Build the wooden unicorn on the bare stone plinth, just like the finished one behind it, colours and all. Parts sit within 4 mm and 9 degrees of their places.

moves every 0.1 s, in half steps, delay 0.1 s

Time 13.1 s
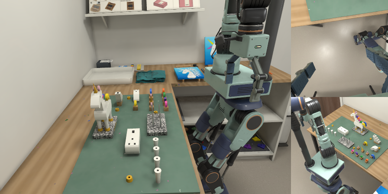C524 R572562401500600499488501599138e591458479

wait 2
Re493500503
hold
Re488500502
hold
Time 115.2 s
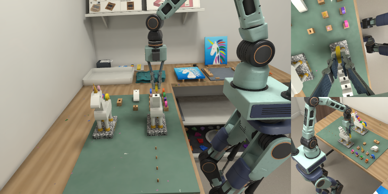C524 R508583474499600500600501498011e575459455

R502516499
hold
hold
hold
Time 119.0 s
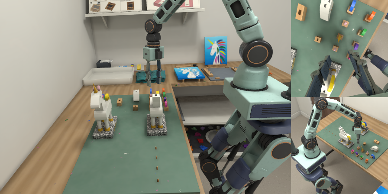C524 R504589510497600497572505569053e564466474

R491514567501456502500
R492516569500456500500
R494518570498456501500
R494520569499456503500
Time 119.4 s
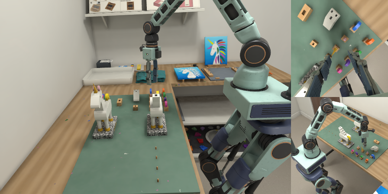C524 R503593525498600495546506589053e560472485

R492524571499456503500
R492528569498458501500
R494530564500460500500
R495534555501464502500
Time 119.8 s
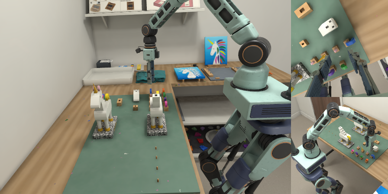C524 R501598540499600493516507598053e557481497

R496538540501474502500
R496542525500486500500
R498548511500492500500
R499552503
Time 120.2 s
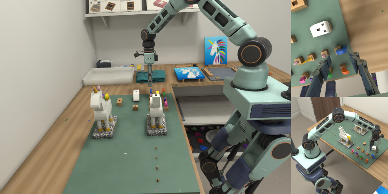C524 R501606546500600492502508600053e554488503

R500548500
R500538500
R500522500
R500510500
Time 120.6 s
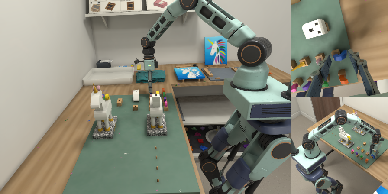C524 R501615547500600492502508600053e552492505

hold
hold
hold
R500500500500500500478
hold
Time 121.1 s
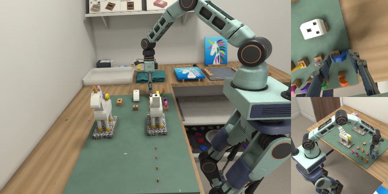C524 R501616547500600493502507600052e552493505

hold
hold
hold
hold
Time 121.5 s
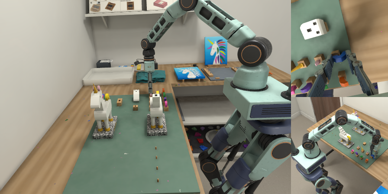C524 R501616547500600493502507600037e552493505

R500492500
R500478500
R500466496
R500460489
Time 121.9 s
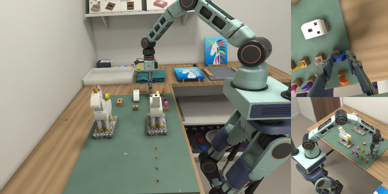C524 R501612546500600493502507600037e553490504

R500454477
R502452459502500499500
R502450442
R502448427502500499500
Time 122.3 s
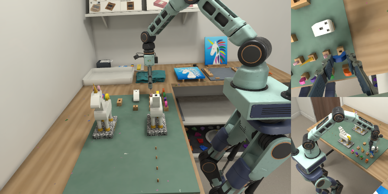C524 R501602538500600494502506600037e556481497

R503450416
R503452409502500499500
R502454408
R504456407502500499500
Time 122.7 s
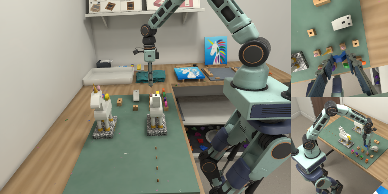C524 R501593521499600496502504600037e562471484

R504458407
R501460406
R501462406501500497500
R503466409502500499500
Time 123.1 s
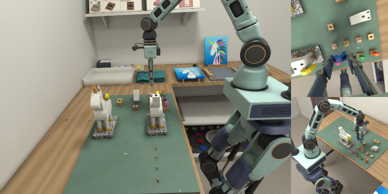C524 R502583499500600498502502600037e569464472

R502472414502500499500
R504482424
R502494435
R501502446500500500500
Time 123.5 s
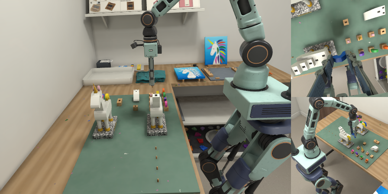C524 R502579483500600499502501600037e573460465

R500512460
R501524468
R500530483500500500500
R499528492
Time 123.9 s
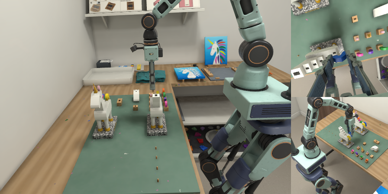C524 R502582475500600499502501600037e572461463

R501520497
R500510500
hold
hold
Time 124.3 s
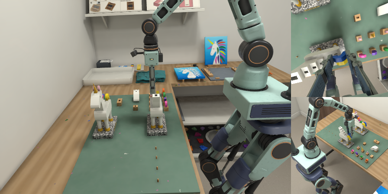C524 R502586474500600499502501600037e570462464

hold
R500500500
R500504500
R500508500
R500510500
R500510500
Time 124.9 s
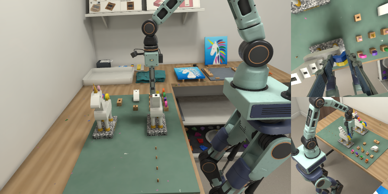C524 R502587474500600499502501600037e569462464

R500510500
R500508500
R500508500
R500510500
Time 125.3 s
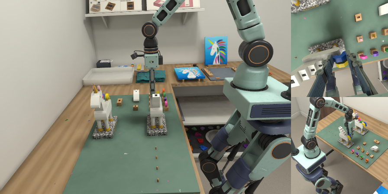C524 R502589474500600499502501600037e568463464

R500510500
R500506500
hold
hold
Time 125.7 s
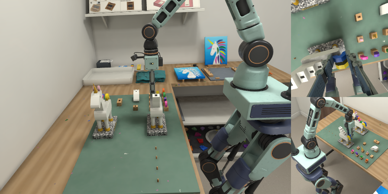C524 R502590474500600499502501600037e567463464

R500500500502500499510
hold
hold
hold
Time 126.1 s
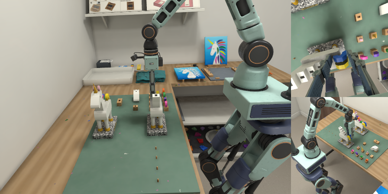C524 R502590474500600500502500600047e567463464

R500498500
R500486500
R501472504500502500500
R504464511500508500500
R508466521500516500500
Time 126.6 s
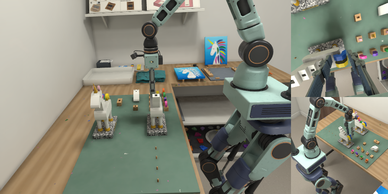C524 R503586475500600500503500600047e570461463

R509472531500526500500
R513482540500534500500
R516492549500542500500
R521500556500548500500
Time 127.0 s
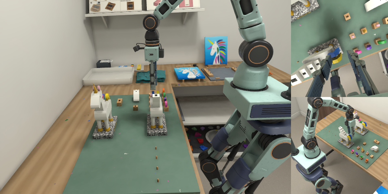C524 R505581484500600500529500596047e574460464

R523508562500552500500
R520512561500552500500
R520514561500552500500
R521516563500552500500
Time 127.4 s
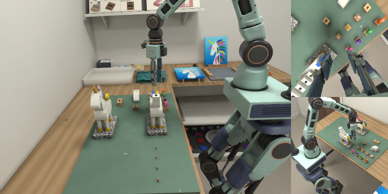C524 R510583497500600500563500577047e573461467

R521520563501550502500
R520522561503550501500
R522524558502550499500
R520526561500552500500
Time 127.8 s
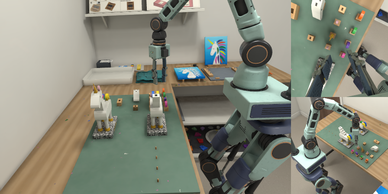C524 R515588510499600500588501548047e570462471

R521532563500552500500
R520536561502550499500
R517542551502544499500
R515546541500536500500
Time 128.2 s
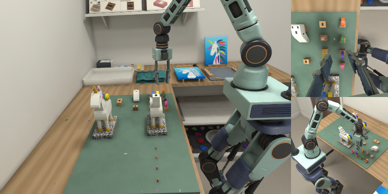C524 R519594522500600500599500516047e564467477

R512548532501526502500
R508550521503516501500
R503554509502508499500
R501554502
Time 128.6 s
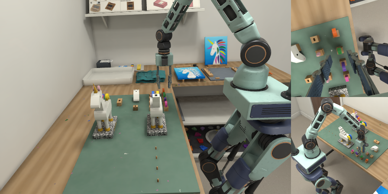C524 R521607528500600500600500498047e558472482

R500546500
R500530500
R500516500
hold
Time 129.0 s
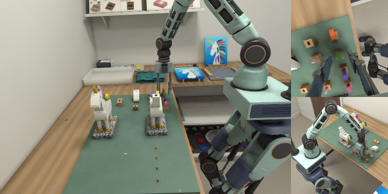C524 R521614528500600500600500498047e555476484

hold
hold
R500500500500500500460
hold
hold
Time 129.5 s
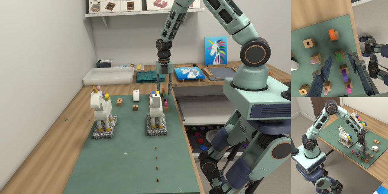C524 R521614528500600500600500498040e555476484

hold
hold
hold
hold
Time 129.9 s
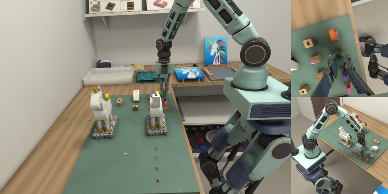C524 R521614528500600500600500498011e555476484

hold
R500490500
R500476500
R499462496
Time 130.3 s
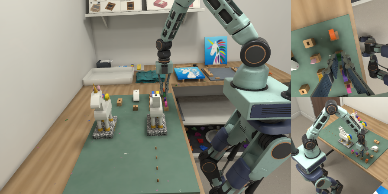C524 R521613528500600500600500498011e556475484

R497452493
R497446486
R495444476
R493446464
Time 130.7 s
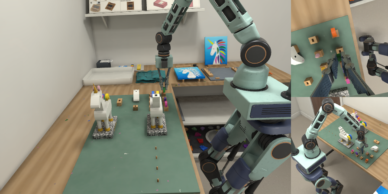C524 R520601525499600501600501498011e561469478

R490446455
R485448444
R482448434
R483450425
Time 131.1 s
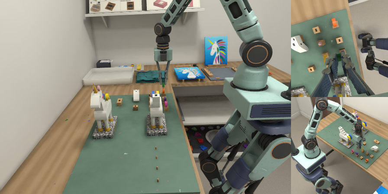C524 R518590515499600501600501498011e569463469

R479452416
R478452408
R476456402
R476462407
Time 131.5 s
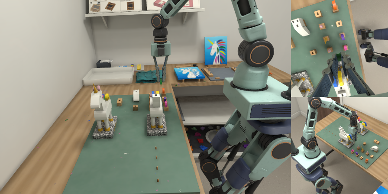C524 R513579494499600501600501498011e577459461

R477468408
R479478414
R481490426
R483500436
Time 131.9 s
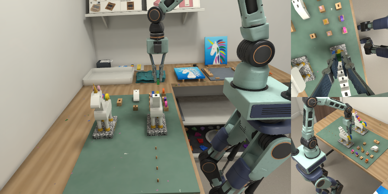C524 R508574477500600501600500498011e580457456

R487512447
R491524459
R494536472
R496538484
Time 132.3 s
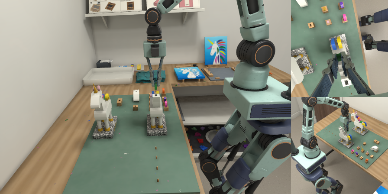C524 R506578466500600500600500498011e577459454

R497534493
R499524498
hold
hold
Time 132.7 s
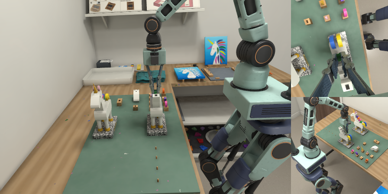C524 R505584465500600500600500498011e573460453

hold
R500502500
R500506500
R500508500
